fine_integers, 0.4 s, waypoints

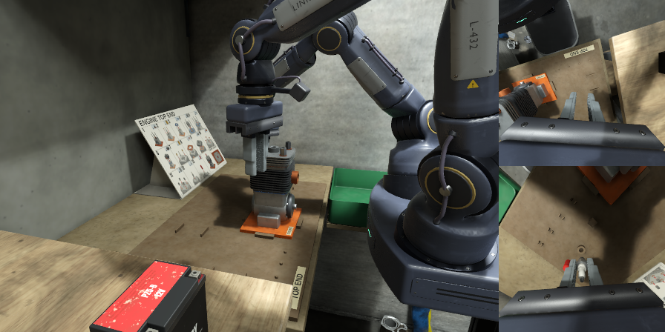R 521 -275 930, 0 0 -100, 67 74 0, 20. L 406 189 1051, 0 0 -100, 37 93 0, 21. Base. Camera 242 742 1242, 29 -91 -31, -95 -30 -1
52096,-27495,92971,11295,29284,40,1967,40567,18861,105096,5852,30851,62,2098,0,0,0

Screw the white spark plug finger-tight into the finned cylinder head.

51164,-25209,100600,777,31429,64,913,40592,18840,105103,5851,30845,61,2098,5,-5,-3
